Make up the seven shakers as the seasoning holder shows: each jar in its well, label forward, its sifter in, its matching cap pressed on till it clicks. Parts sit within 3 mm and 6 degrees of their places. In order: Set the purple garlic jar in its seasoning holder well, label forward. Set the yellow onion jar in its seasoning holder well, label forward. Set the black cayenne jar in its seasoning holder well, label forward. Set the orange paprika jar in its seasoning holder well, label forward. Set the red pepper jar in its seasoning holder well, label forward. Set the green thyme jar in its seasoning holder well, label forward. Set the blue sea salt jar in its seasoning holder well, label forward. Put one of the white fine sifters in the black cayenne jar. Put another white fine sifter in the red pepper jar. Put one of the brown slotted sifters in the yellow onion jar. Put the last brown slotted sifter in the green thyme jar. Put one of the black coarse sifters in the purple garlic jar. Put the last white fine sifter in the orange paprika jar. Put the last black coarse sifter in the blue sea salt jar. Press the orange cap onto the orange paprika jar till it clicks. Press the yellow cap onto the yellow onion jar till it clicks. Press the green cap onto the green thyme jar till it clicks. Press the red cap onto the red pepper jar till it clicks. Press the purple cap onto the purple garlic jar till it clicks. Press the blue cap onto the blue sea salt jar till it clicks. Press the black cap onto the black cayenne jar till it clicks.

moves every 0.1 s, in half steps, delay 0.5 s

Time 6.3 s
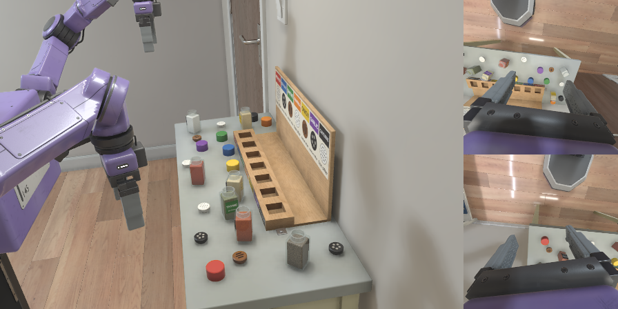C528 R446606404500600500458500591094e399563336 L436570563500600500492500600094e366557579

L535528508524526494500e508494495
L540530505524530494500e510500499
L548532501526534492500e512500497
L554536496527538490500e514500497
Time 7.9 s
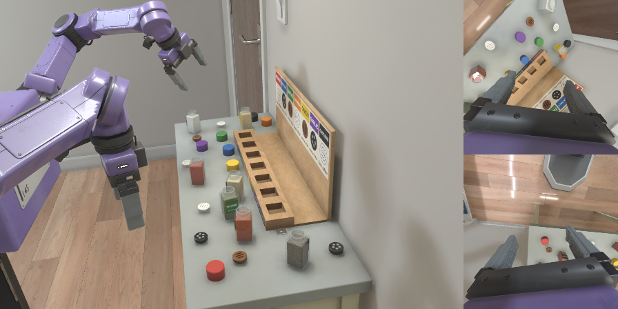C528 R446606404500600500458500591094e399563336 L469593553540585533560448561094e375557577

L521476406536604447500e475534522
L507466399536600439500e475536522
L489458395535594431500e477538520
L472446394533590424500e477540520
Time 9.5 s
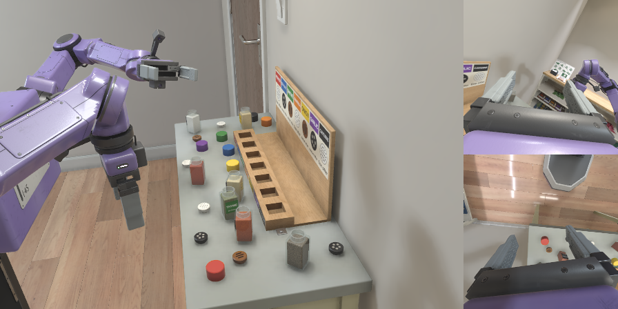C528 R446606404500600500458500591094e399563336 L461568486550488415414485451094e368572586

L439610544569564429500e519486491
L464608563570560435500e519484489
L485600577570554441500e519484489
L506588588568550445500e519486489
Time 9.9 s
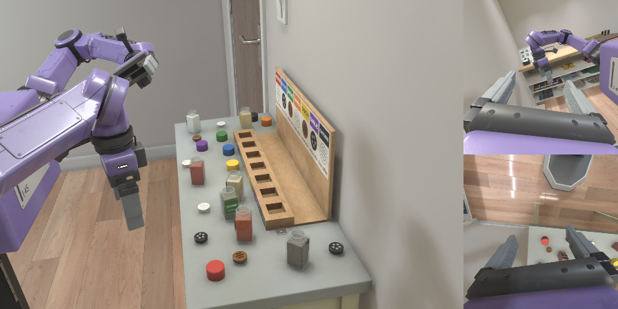C528 R446606404500600500458500591094e399563336 L436570475501504400416553501094e371569584

L523572593567544451500e517486491
L535556594563538455500e515488491
L541538591557532462500e513490491
L544524585552526466500e512492493
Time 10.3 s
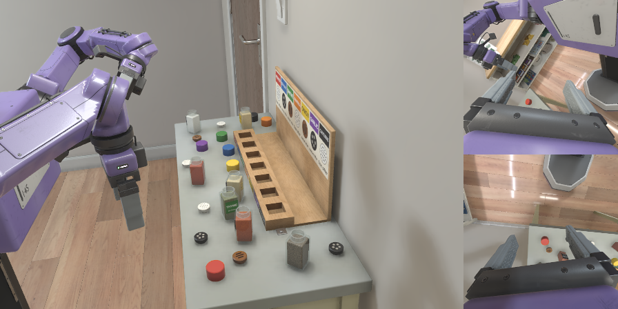C528 R446606404500600500458500591094e399563335 L422589481475551417459571556094e374567582

L544512577548522471500e512492493
L541504567542518473500e510492493
L536500558535514478500e508494493
L531496546527510482500e506496496
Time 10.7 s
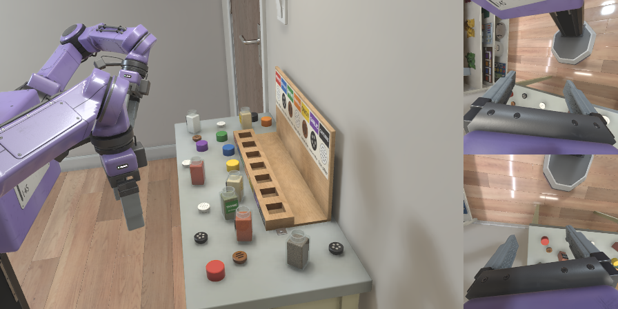C528 R446606404500600500458500591094e399563335 L425603497478586453500548588094e377565581

L524494534521508486500e506498498
L516496521515504491500
L509496511
L502498504
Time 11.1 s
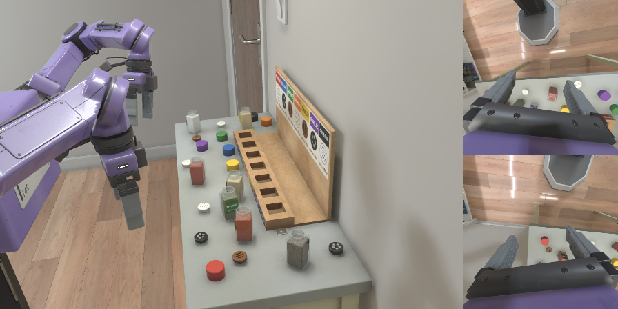C528 R446606404500600500458500591094e399563335 L432607511490598484520518596094e379564580

hold
hold
hold
B500500501
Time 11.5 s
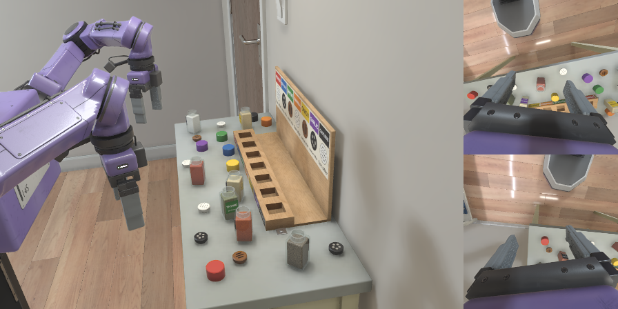C528 R446606404500600500458500591094e399563335 L437606518499600499527501596094e380563579

B500500506
B500500515
B500500527
B500500537
R500500504 L498502504 B500500547
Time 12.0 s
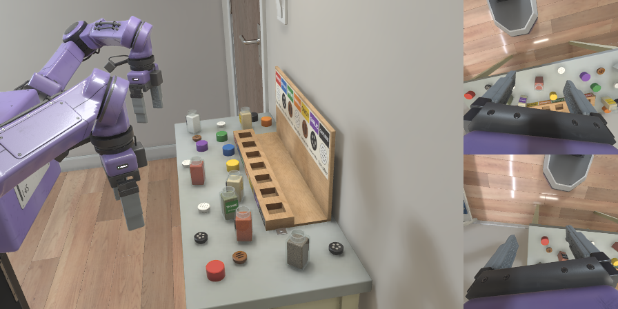C528 R446606404500600500458500591094e399563335 L437606519500600500527500596094e380563579

B500500555
L498500502 B500500562
B500500568
B500500574
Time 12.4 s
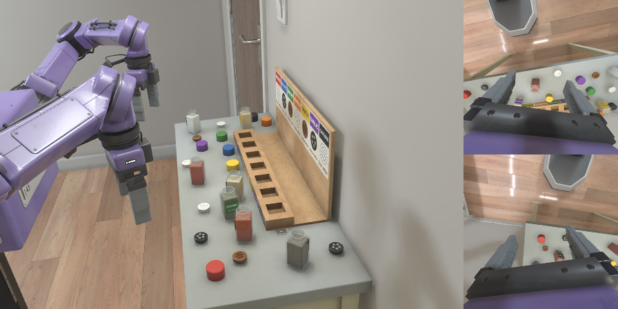C528 R449606409500600500454500589094e404563338 L434606523500600500521500598094e375563580

B500500578
R498498502 B500500581
B500500582
L498500500 B500500582
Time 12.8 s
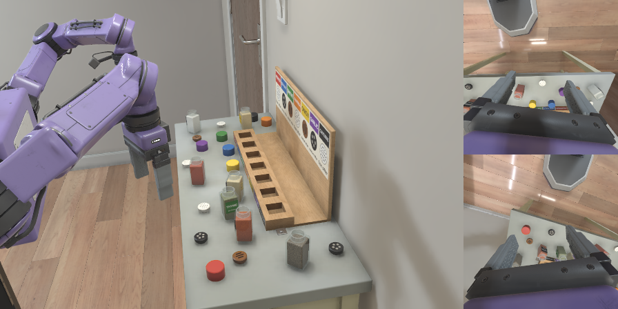C528 R455606427500600500439500580094e421563348 L421606537500600500505500600094e355563583

R500500500 B500500581
B500500578
B500500573
B500500567
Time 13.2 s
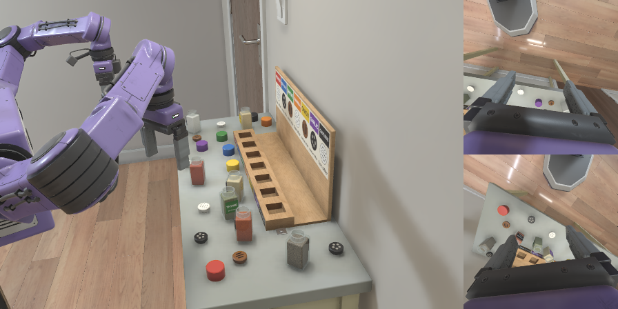C528 R458606453500600500423500563094e443563368 L399606552500600500482500598094e326563582

B500500561
B500500554
B500500545
R502500498 L502500500 B500500535
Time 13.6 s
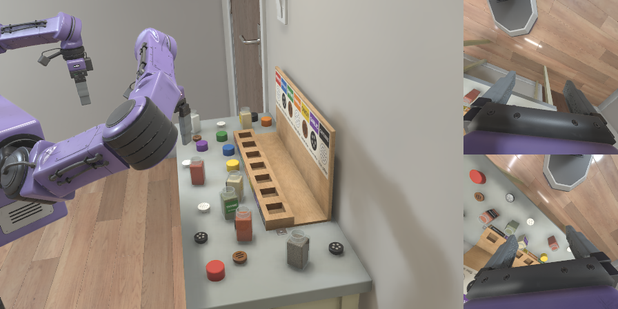C528 R455606480500600500410500544094e461563394 L375606562500600500459500591094e295563574

B500500524
R502500496 L504500498 B500500514
R502500496 L504498498 B502500505
B510500500
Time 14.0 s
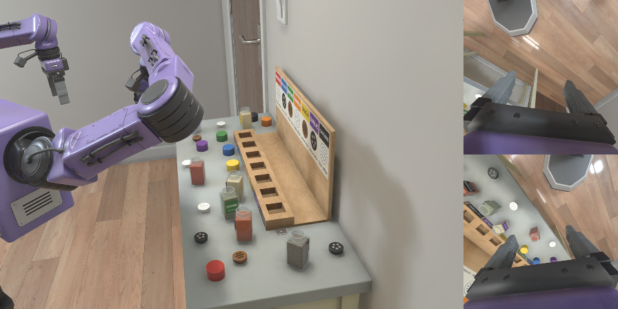C528 R449606498500600500404500527094e470563416 L355606566500600500444500583094e274563562

B522500499
B535500499
B546500500
B555500500
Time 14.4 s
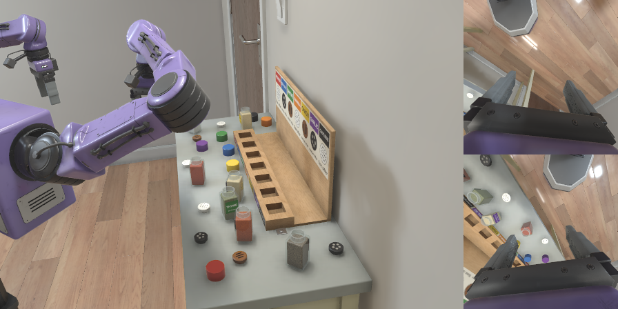C528 R446606505500600500402500521094e472563426 L348606566500600500439500579094e266563557

B561500500
B564500500
B565500500
B563500500
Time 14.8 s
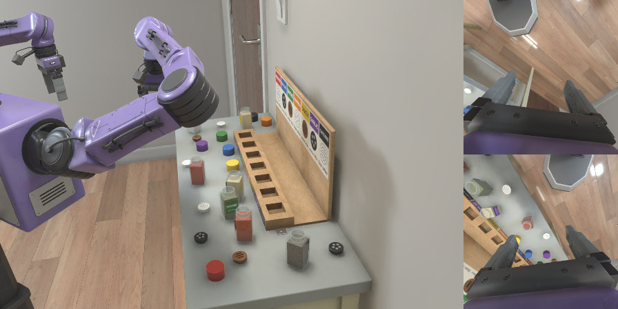C528 R451606512500600501402500521094e477563432 L354605574500600500439500579094e271563563

B557500500
B549500500
B539500500
B527500500
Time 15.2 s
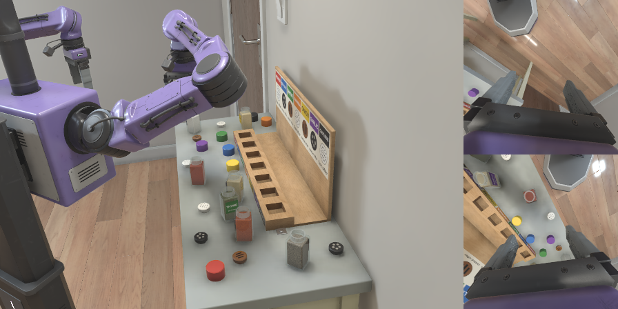C528 R466606535500600500402500521094e490563453 L368606597500600500439500579094e284563585

B514500500
B504500497
B500500489
B499500478
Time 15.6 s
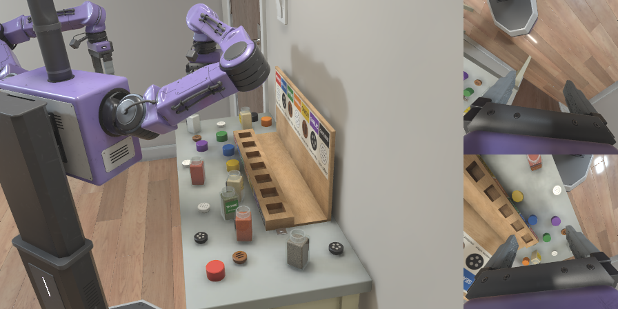C528 R478606556500600500402500521094e503563474 L381606617500600500439500579094e297563605

L504500500 B500500467
R506502502500502500500 B500500457
R504502500 L504502502500502500500 B500500447
L502500498 B500500439
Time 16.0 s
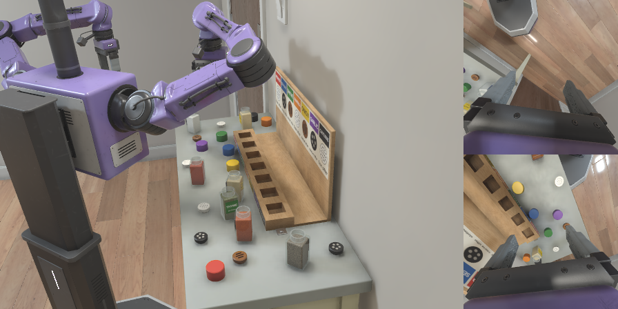C528 R481606559500600500402500522094e507563480 L384606621500600500439500579094e302563612

B500500432
R500498496 B500500427
B500500423
B500500420
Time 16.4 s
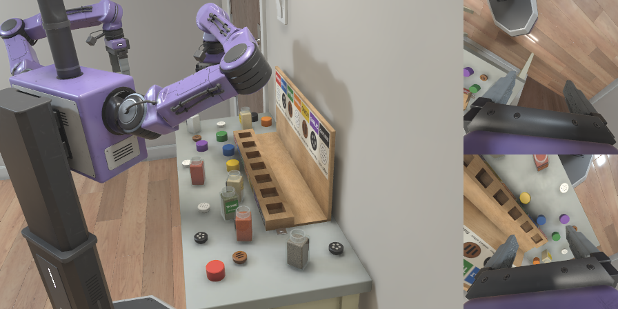C528 R486606548500600500405500532094e504563469 L396606620500600500448500585094e311563618

B500500418
B500500418
B500500420
B500500424
